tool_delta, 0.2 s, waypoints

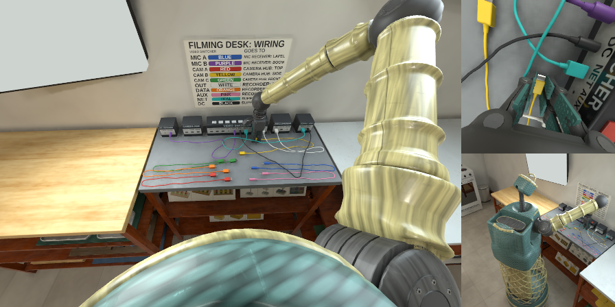R 138 683 711, 0 100 0, -5 0 100, 17. Base. Head -24 49. Camera 703, 0 75 66, 100 0 0

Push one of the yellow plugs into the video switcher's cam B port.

R508485499500500500483 B500500500
